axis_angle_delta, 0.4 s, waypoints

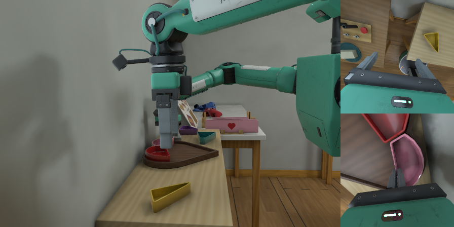R 659 -293 46, 0 0 -100, 98 -22 0, 4. L 558 434 247, 0 0 -100, 0 -100 0, 110. Base. Camera 486 992 376, 12 -98 -15, -99 -12 -3

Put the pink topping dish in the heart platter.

right position: -0.1 0.1 -0.1; rotation: -0.03 0.04 1.00 0.5; gripper: 2.4
left position: 0.0 0.0 0.0
base: 0.0 0.0 0.0
